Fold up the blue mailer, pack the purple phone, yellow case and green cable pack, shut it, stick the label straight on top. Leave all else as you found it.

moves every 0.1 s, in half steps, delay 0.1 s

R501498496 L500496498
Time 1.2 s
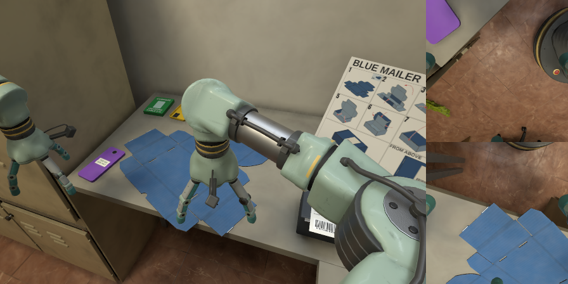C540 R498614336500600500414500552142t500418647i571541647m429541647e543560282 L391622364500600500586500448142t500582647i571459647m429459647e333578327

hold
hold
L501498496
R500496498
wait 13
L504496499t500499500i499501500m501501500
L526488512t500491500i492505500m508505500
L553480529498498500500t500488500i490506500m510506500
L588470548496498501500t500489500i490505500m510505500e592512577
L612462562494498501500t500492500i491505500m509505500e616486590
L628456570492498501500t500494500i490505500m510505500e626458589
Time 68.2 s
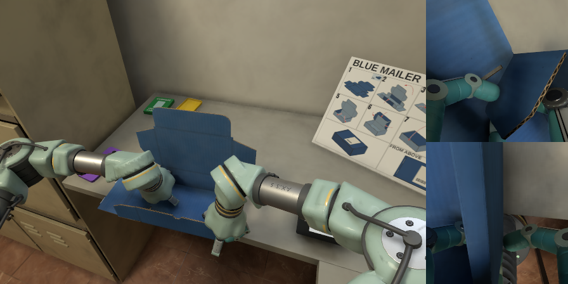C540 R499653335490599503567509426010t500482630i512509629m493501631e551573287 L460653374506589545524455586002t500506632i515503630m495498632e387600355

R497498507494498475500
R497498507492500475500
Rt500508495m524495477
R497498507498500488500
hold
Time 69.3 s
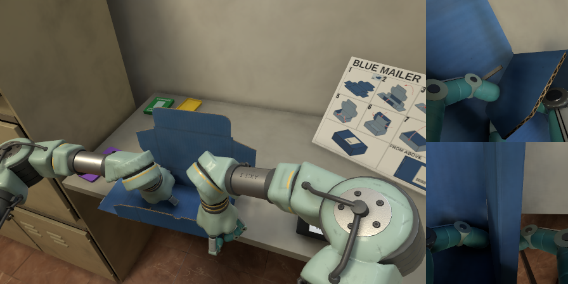C540 R499652335505600498568495426010t500482629i511510629m494502632e543568291 L460653374506589545523455586002t500506632i515503630m495498632e387600355

R492476513503496504500t500497500i503501500m498501500
R490474514503496506500t500499500i501499499m501499498
R488472512t500498500i501499499m501499498
R487476508t500500504i503497502m503499498
R487480506500498498500t500502503i499494500m507497496
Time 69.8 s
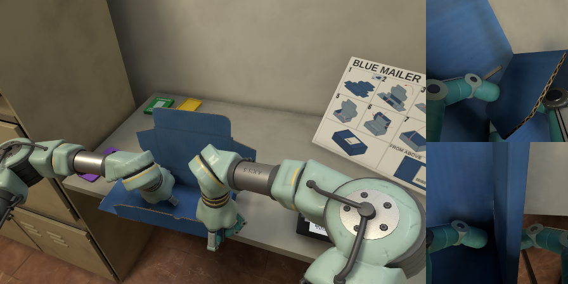C540 R498648337502600500569499427021t500480630i516515632m489506634e543567290 L460653374506589545523455586002t500506632i515503630m495498632e387600355

R488488502499498494500t500502502i497495499m506497496
R488494502499498492500t500499500i499496498m499501497
R490498499499498490500t500494501i503498498m490505499
R490504499499500490500t500486502i509502499m481510500
R493510497499500490500t500495501i502497498m488506500
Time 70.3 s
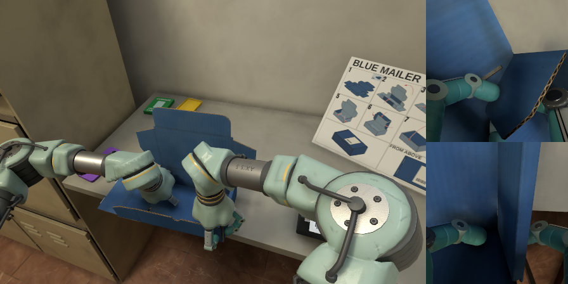C540 R497648337506600499569495428034t500474633i522517634m482511633e540566292 L460653374506589545524455586002t500506632i515503630m495498632e387600355

R497518496497500492500t500495501i504498498m492505500
R503520495t500496501i500496499m505497500
R504520497m504498500e495506507
R506516501500500502500i500499500m505497500
R508510503503500510500m505497500
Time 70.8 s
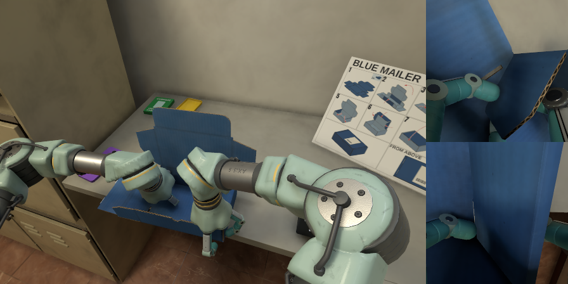C540 R497652336509600498569492428041t500467634i525515633m479512633e539566293 L460653374506589545523455586002t500506632i515503630m495498632e387600355

R510506502507500519500
R510502502508500525500m505497500
R510500502508500527500m505497500
R508496503508500527500m505497500
R508494503508500529500m505497500
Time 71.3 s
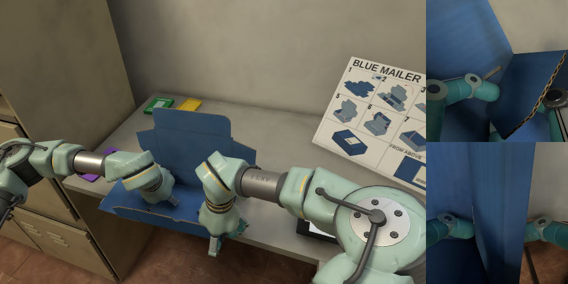C540 R499652337493600503569507428036t500466635i525515633m487508633e549571288 L460653374506589545523455586002t500506632i515503630m495498632e387600355

R508496501508500529500m505497499
R506496501506500525500t500505497i496497498m505498497
Rt500513493i486491492m514493488
Rt500521488i478487485m521489480
Rt500522487i480489485m522488478
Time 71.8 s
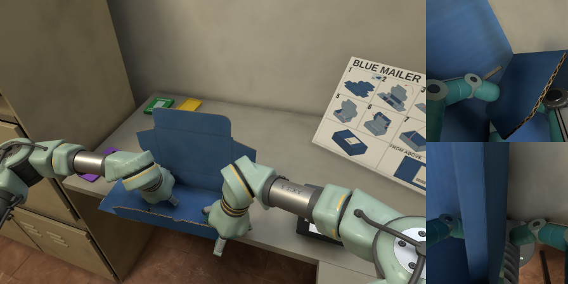C540 R499653337479598506568519429020t500473632i516509627m491504631e557577283 L460653374506589545523455586002t500506632i515502630m495498632e387600355

Rt500514491i486492490m520490481
Rt500509494i489492493m520493483
R495488509501500496500
R495488509500500488500t500506495m519495484
R495490509497500482500m519495483
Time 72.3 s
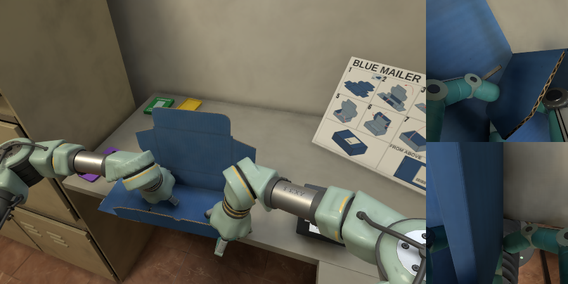C540 R500653336479598505568518428012t500480631i512509626m493501629e557577283 L460653374506589545523455586002t500506632i515502630m495498632e387600355

R495490509496500476500i489491491
R495492509495500477500
R495494509494500475500t500504497i488491490m519495483
R497494508494500475500i488491489
R497494508494498475500
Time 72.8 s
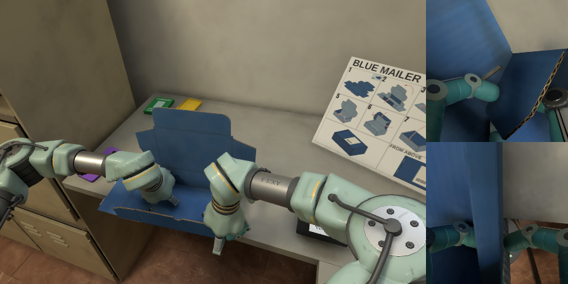C540 R500653336495600501569504428011t500482629i512509628m494502630e550572287 L460653374505589545523455586002t500506632i515502630m495498632e387600355

R497496507495498479500i488490487m519495482
Rt500503499
R497496507499500492500i488490487
Rt500503500m519495482
Ri488490486
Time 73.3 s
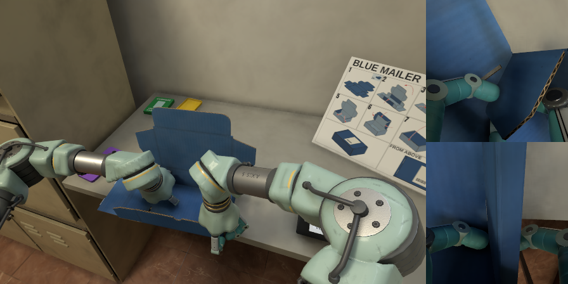C540 R500653336506600498569495428011t500481628i512510628m494503630e543569291 L460653374505589545523455586002t500506632i515502630m495499632e387600355

Rt500502501i487490486
R499494506502498500500
R499494506503498508500
R499494506504500516500i487489485m520496482
R499492506507500523500
R499492506508500525500i487489485
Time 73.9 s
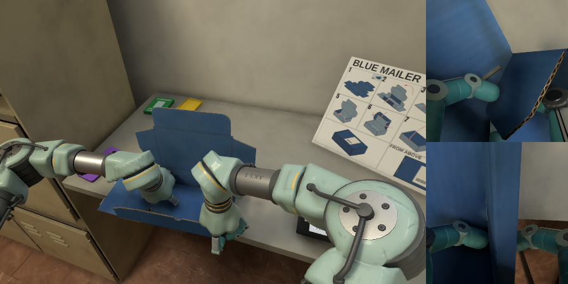C540 R500653336501600500569499428011t500481629i512510627m495503630e547570289 L460653374506589545523455586002t500506632i515502630m495499632e387600355

R499492506508498527500
R497490507508498527500i487490485
R497490507508500529500
R497488507508500527500
Ri488490487
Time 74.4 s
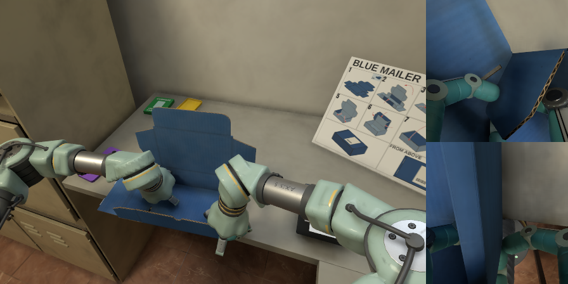C540 R500653336481598505568517428010t500480631i511509625m497505629e557578282 L460653374505589545523455586002t500506632i515502630m495499632e387600355

R495488509503498510500i489491488m517494483
Rt500504497
hold
hold
R497490508503496493500t500503499i491493492m513495488
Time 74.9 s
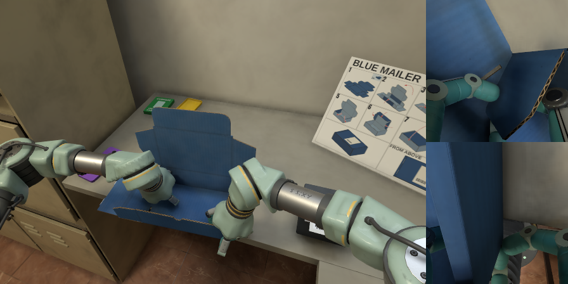C540 R500653336475597506567522429010t500480631i510509625m497505629e559579281 L460653374505589545523455586002t500506632i515502630m495499632e387600355

R498488510502490488500t500501499i497497497m505498496
R498488510502486484500t500499500i501500500m499500500
R500488512499486482500t500497500i502501500m498501500
R501492510499486480500t500496500i503501500m498501499
R501494508497486480500t500496500i504501500m498500498
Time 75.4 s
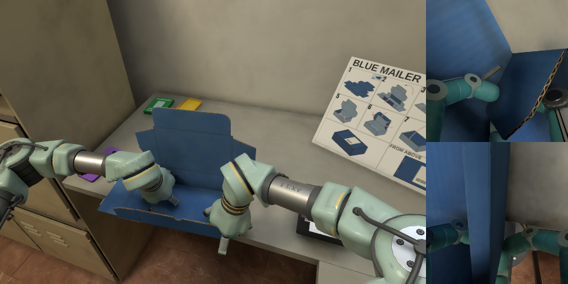C540 R500652337484599504574515434017t500477631i512510625m493509632e555575284 L460653374506589545523455586002t500506632i515502630m495499632e387600355

R501496506497486480500t500489501i513506508m481508499
R501496506497484482500t500488502i513505507m477509499
R503498508497476482500t500490503m480507501
R504500512498466484500t500494502m493502501
R504500516498460484500t500498501m500499501
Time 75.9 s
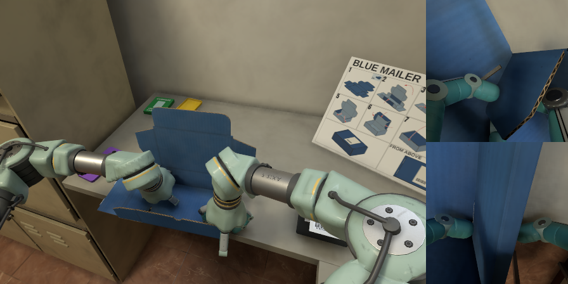C540 R502651339496600501584504446051t500463634i525515632m471517631e548571288 L460653374506589545523455586002t500506632i515502630m495499632e387600355

R505500518496458486500m502499501
R505500518496456486500t500502500
R505500518496458486500t500503500i501500501
R502500512497470490500t500504500
hold
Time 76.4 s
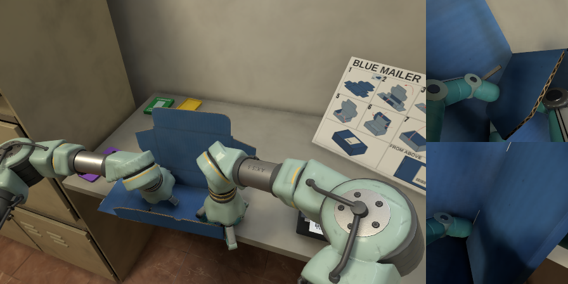C540 R503652342505600499596495472049t500464635i526515632m473516632e543570292 L460653374506589545523455586002t500506632i515502630m495499632e387600355

R500500502t500503500
Ri496498500m503498501
Rt500502499m504498500
R500500500t500501499i495497500m504498500
Ri495497500m505497500
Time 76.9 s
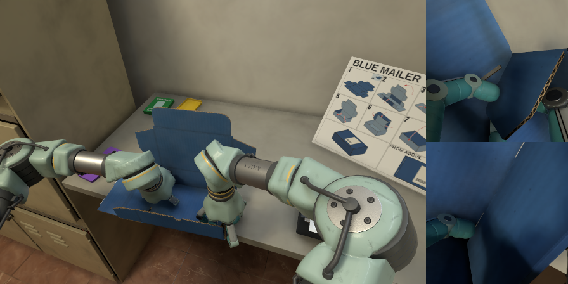C540 R503652342507600499597493475043t500466634i523513633m476514633e542570293 L460653374506589545523455586002t500506632i515502630m495499632e387600355

Ri495497500
Ri495497500m504497500
Ri495497500m505497500
Ri495497500
Ri495497500m505498500
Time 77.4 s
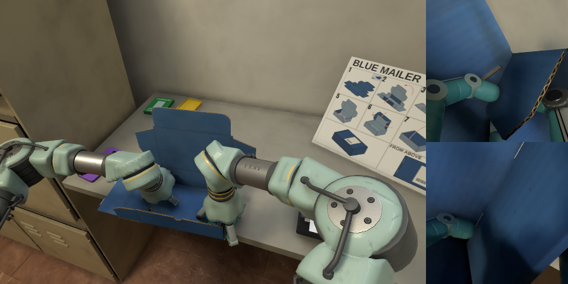C540 R503652342507600499597493475032t500466634i516509633m482510633e542570293 L460653374506589545523455586002t500506632i515502630m495499632e387600355

Ri500500499m505497500
Rm505497500
Rm505497499
Rm505497499
Rm505496499
Rm505496499
Rm505496499
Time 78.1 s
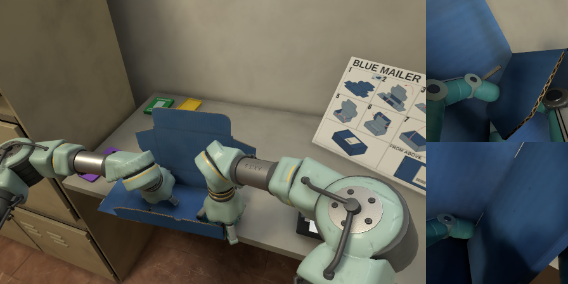C540 R503652342506600499597493475028t500466634i516510632m489508634e542570292 L460653374506589545523455586002t500506632i515502630m495499632e387600355

Rm506495498
Rm506495498
Rm504496498
Rt500509496i491494494m510492490
Rt500517492i483490486m518487481
Rt500521489i479487481m523484473
Rt500514493i484490486m519486479
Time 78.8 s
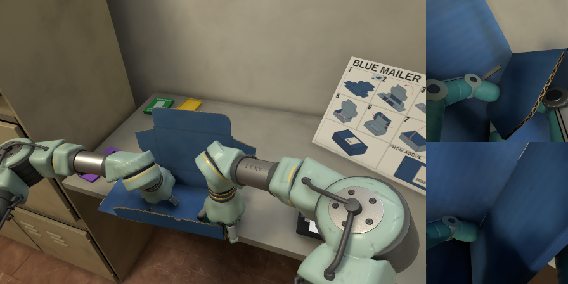C540 R504652342507600499597493475012t500475630i509506628m496505631e542570292 L460653374505589545523455586002t500506632i515502630m495499632e387600355

R494496503t500515492i480488484m523484478
Rt500511495i479489484
Rt500512493i478489482m523485478
Rt500514492i477488480m524485477
R494500503t500515491i476488479m524485476
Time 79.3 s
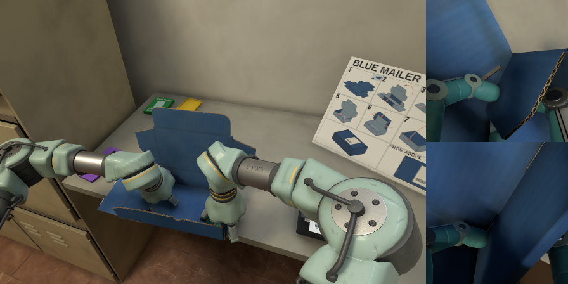C540 R504652342507600499597493475005t500481630i509503631m498503631e543569292 L460653374506589545523455586002t500506632i515502630m495499632e387600355

Ri475488478m524485475
Rt500516490i475487477
hold
R496504503501500510500t500517489i474487476m524484473
R496504503505500518500
R496504503506498525500i474487475e541524480
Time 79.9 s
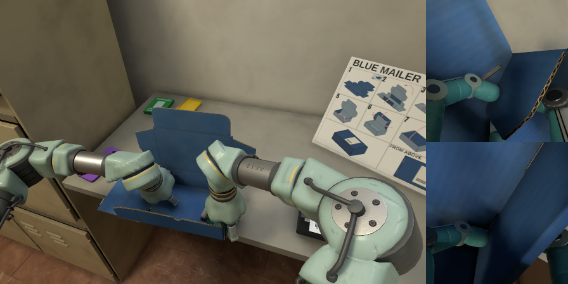C540 R504651342504600499597496475004t500482632i508503633m498503633e545570291 L460653374506589545523455586002t500506632i515502630m495499632e387600355

R496502503506498527500
R496502503506498529500
R494502503508500529500t500517487
R494502503508500529500
R494500503508500527500
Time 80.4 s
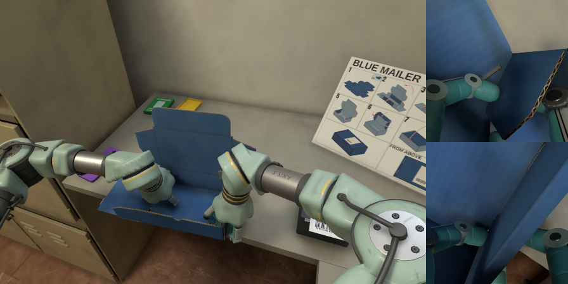C540 R504651342486599504596515475004t500481633i508503633m498503633e554576285 L460653374506589545523455586002t500506632i515502630m495499632e387600355

R494500503505498521500
hold
hold
hold
R492500503497500494500
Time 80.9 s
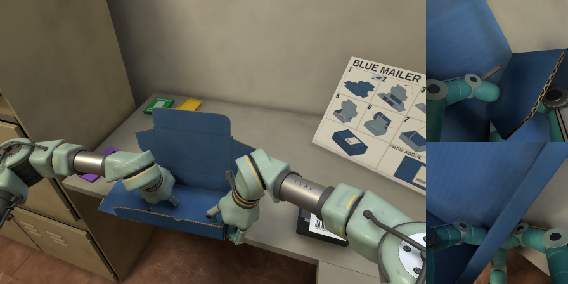C540 R504652342476597507594525476005t500481634i508503633m498503633e558579283 L460653374506589545523455586002t500506632i515502630m495499632e387600355

R492500503496500484500
R490500503495500477500
R492500503494500475500
R492502501492500473500
R492502501492500473500
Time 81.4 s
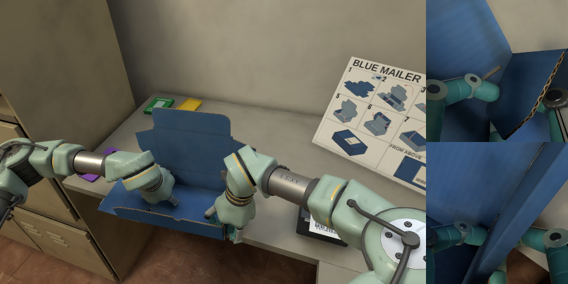C540 R504651342489599504596512475004t500481633i508503633m498503633e551574287 L460653374506589545523455586002t500506632i515502630m495499632e387600355

R492502501492500473500
R494502501494500475500t500517487
R494504501495500482500
hold
R496504501t500516488
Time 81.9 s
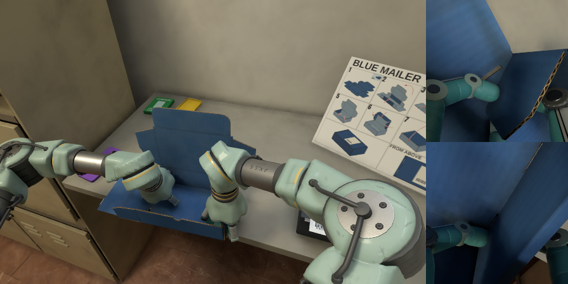C540 R504651342506600499596494474004t500482632i508503633m498503633e543569292 L460653374506589545523455586002t500506632i515502630m495499632e387600355

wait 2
Rt500513491i478489480m521486478
Rt500509494i482491486m517488484
Rt500507495i484492488m514490487
Rt500506496i486494490m513491489
Rt500505497i488494492m511492491
Rt500504498i489495493m510492492
Rm509493492
Rt500503499i490496494m509493493
R496502501t500502499i495498497m505497496
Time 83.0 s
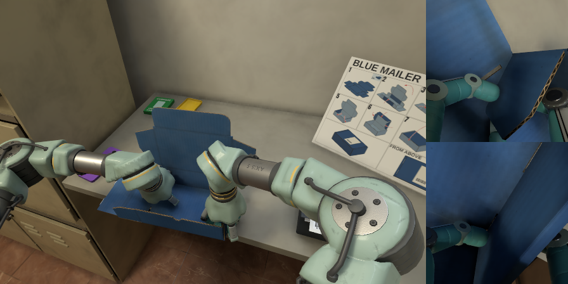C540 R504651342506600499596494474004t500481632i508503633m498502634e543569292 L460653374506589545523455586002t500506632i515502630m495499632e387600355

R494498501t500500499i499500500m501500500
R494486501t500499500i501501500m499501500
R494468501500504500500t500497500i502501500m498501500
R494442501500508500500t500496500i503501499m497501499
R494416501500514500500t500493500i509505499m490504498
R498410502501528496500i511507498m483508497
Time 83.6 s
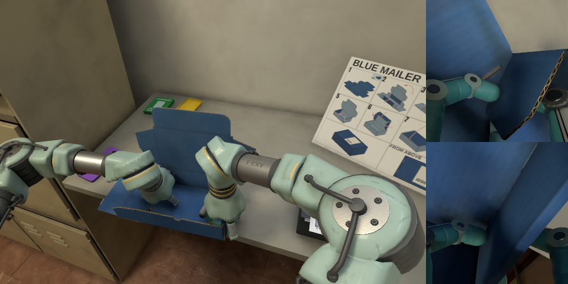C540 R504647342506600499596494473012t500478632i511505634m495505635e542567291 L460653374506589545523455586002t500506632i515502630m495499632e387600355

R505422503503552492500t500499501m483507497
R510446502502568488500t500503501i503503500m489504499
R514468500504572487500t500504500i499500500m498500500
R512488498502556490500t500503500m503499501e482484499
R512508500503534493500
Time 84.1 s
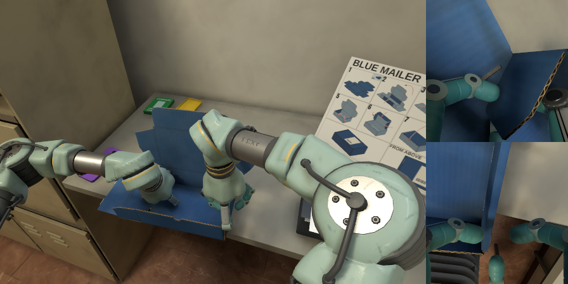C540 R505633342512599498577489437031t500477632i520511632m478512632e537558287 L460653374506589545523455586002t500506632i515502630m495499632e387600355

R508524503
R507530503
R502532502
R500532500
R502532498
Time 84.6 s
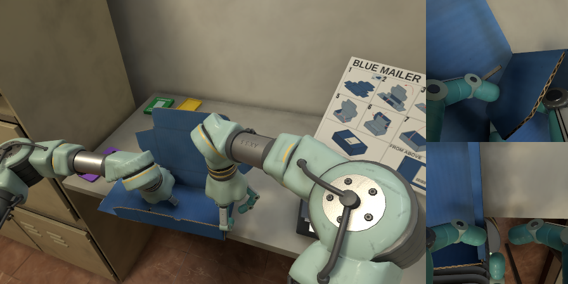C540 R507636343513599498570489430027t500480630i519511632m481511633e538559288 L460653374506589545523455586002t500506632i515502630m495499632e387600355

Rt500497505
Rt500495507
Rt500494508
Rt500493509
R505522495t500493510
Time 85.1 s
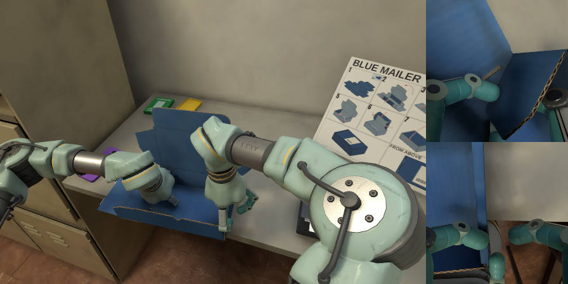C540 R506637343513599499570491430026t500481627i519511632m481511633e538560289 L460653374506589545523455586002t500506632i515502630m495499632e387600355

Rt500492510 L489540494t500481485i475505482m520510477
Rt500491511 L487530492498506512500t500489490i481502487m513506484
L484518490496512517500t500504498i493495497m498497495
Rt500490511 L480502491497522519500t500515502i504489502m487490500
Rt500488511 L479482493497530519500t500515504i507487504m485488502
Rt500487512 L479460493496532513500t500512504i509488504m484487504
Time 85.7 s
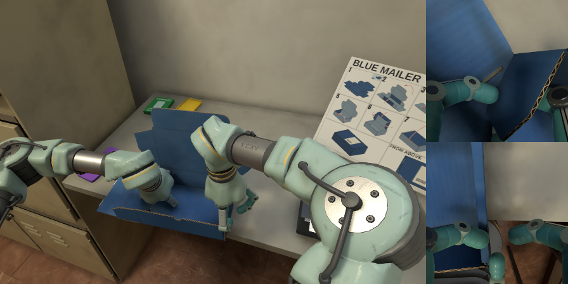C540 R506637343512599499570491430025t500482629i519511632m481511633e538560288 L458653373504590543532458585012t500515632i515496630m489499628e386597355

Rt500485512 L481438493493530507500t500504500i504494502m487488504
Rt500484513 L476406489489518494500i501498500m496495501
Rt500483513 L467388485483504482500t500503499i501499500
Rt500483513 L460402476481474470500t500510501i508495502m495497502
Rt500482513 L455432468483444466500t500511503i509495503m494497503
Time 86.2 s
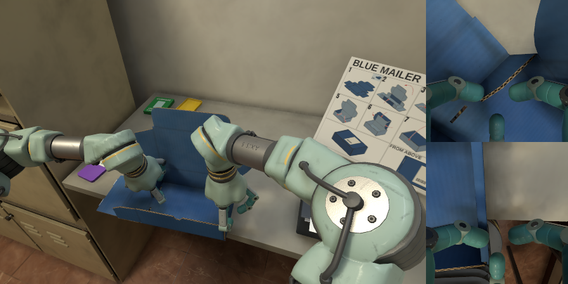C540 R506636343512599500570491429026t500481630i519511632m481511633e538559288 L453637371511593535542464583035t500524633i521487633m477486633e375589352

L456466464485420466500t500508501
Rt500482512 L458484462485410468500t500503501
Rt500481511 L458494462487408468500t500501500
R505526495t500475510i505503500m495502500 L458496462487408468500
R511502490t500464511i512507505m488507505 L458496464487406468500
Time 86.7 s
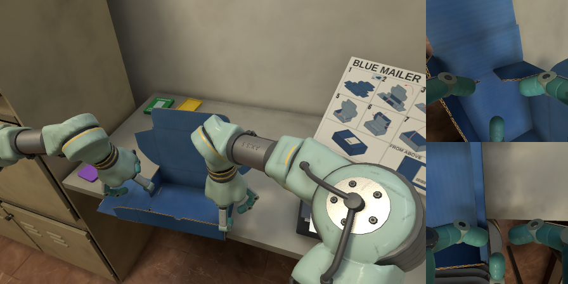C540 R506636343512599500570491429027t500480631i519511632m481511633e539559288 L443630363515593533482470594052t500534635i529483636m471483636e366593351

R516474485t500457513i515509512m485508512 L460496463487406468500t500500501
R507444491496500503500t500450512i516509513m484509513 L460496463487408468500
R488432502497500508500t500467507 L460494463487412470500
R452436531505500519500t500506503m495503503 L465494467490426473500
R420466558508500529500t500521503i501501501 L474494472493444479500e485508496
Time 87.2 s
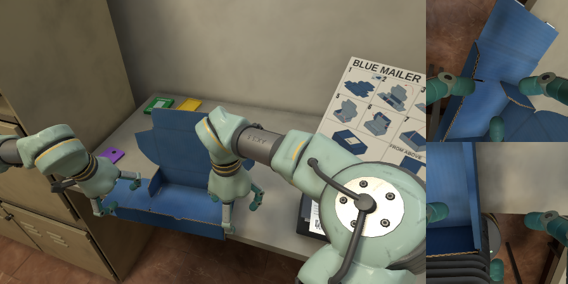C540 R508630342510599498570491429089t500431644i539522646m462522646e539556285 L435630357515593534427487567052t500534636i529483636m471483636e362596351

R402502577509500535500t500521500 L484498484494466489500e489498496
R405530581509500535500t500510499 Le493496497
R432568559506500525500
R462600532504500516500 L502498498500500500500
R487608508 L501496496
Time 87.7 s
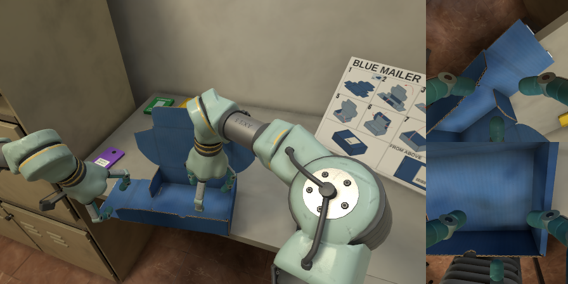C540 R489632357488599503570510429076t500453646i540523647m460523647e534567296 L432629354514593534411497545052t500534636i529483636m471483636e359596350

R498594498
R501572496
R501554496
R502544498m498501500
R501542496
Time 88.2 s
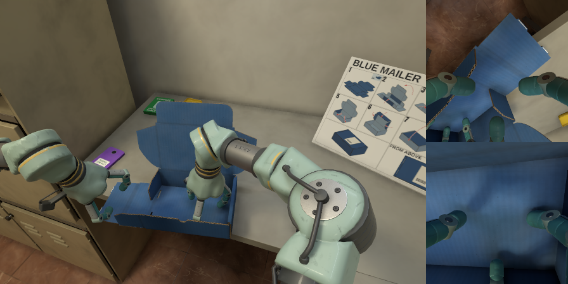C540 R488648358486599505570513430075t500453646i539523646m461522647e536574299 L432629353514593535411497546052t500534636i529483636m471483636e359596350

R501542496i501500501m498502500
Ri502500502
R501538494495498507500i502500503
hold
Ri503500504
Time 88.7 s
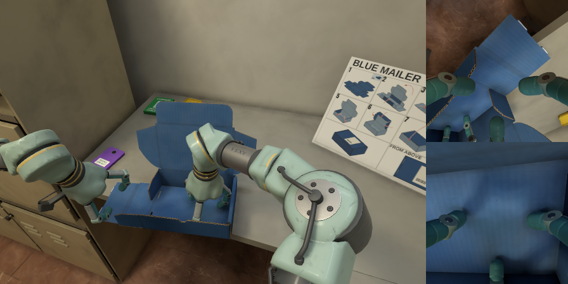C540 R488649358490599506570512429075t500453646i538523644m460522646e535575300 L432629353514593535411497546052t500534636i529483636m471483636e359596350

Ri504500504
Ri504500505
Ri505500505m498503501
Ri505501505 L504500501
hold
Ri507501506m499504501
hold
Ri508501506m499505501
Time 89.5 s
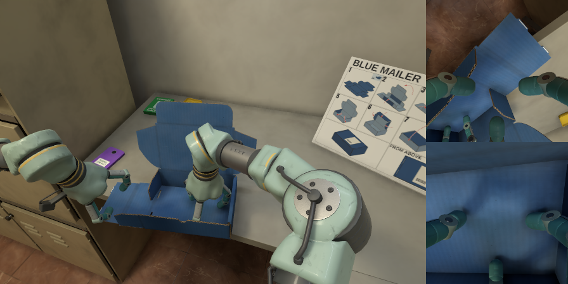C540 R488649358491599506570511429075t500453646i537522645m460522647e535574300 L432629353514593535411497546052t500534636i529483636m471483636e360597350

Ri509502505
hold
Ri510502505 L506502489500494500500
Rm499504500 L515508467500484500500e531484507
Ri511503505 L520524459500480500500e538488511
R501540494 L517548467
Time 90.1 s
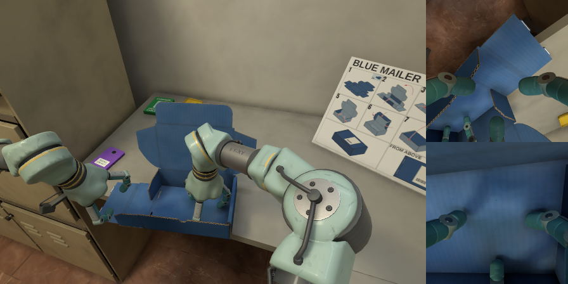C540 R488649358491599507570511429075t500453646i537522646m460524647e535574300 L433630350513593535409497541052t500534636i529483636m471483636e363595351

Ri512503504 L509564491500496500500
Ri513503504 L502568514500510500500
Ri514503504 L507552535500530502500
L518528552501554504500
Ri515504503 L531506562503574506500
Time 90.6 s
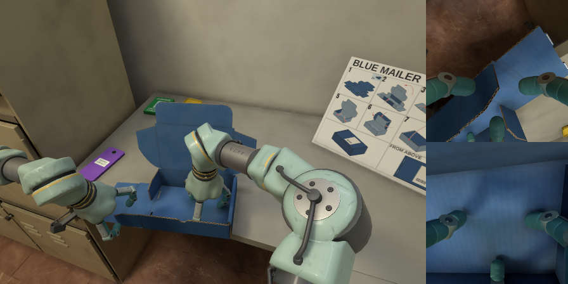C540 R488649358491599507570511429075t500453646i537522646m460524647e535574300 L435641350513593535410496543052t500534636i529483636m471483636e363602352

L542494563507588505500
Ri516504503m498502499 L555492555509594505500
Ri516504503m498502499 L567492541511594504500
Ri517504503 L579494527512594502500
Rm498501500 L582494510514594502500
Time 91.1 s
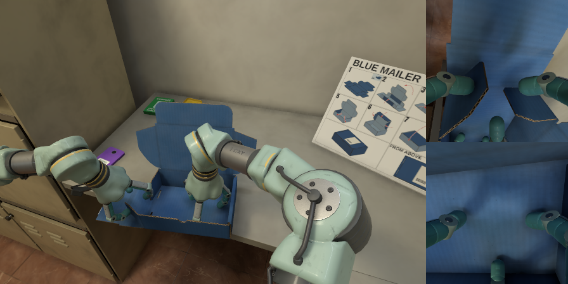C540 R488649358491599507570511429075t500453646i538523646m461524646e535574300 L444641361528592526450491586053t500534636i531482636m471483636e360605351

Ri518504504 L582494496516594498500
L580492480518592495500i498500499e542516512
Ri519504504 L572490467525588488500
L564486452533582479500
Rm497500500 L550488440544578471500
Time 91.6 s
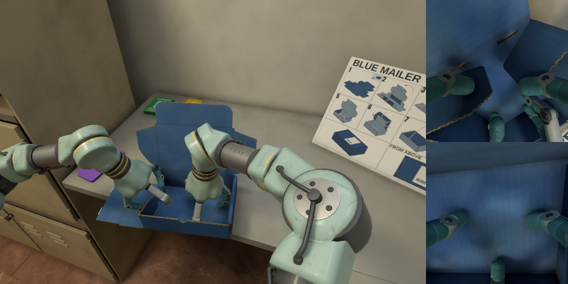C540 R488649358491599507570511429075t500453646i538522646m461524646e535574300 L460640360543589513514479597053t500534636i531483636m471483636e368607353

L536488432554572466500i498500500
Ri520505503 L524492430556564467500
L514496431554556472500
L510504456541542480500m497495501
Rm499500500 L508508497525526488500m492491503
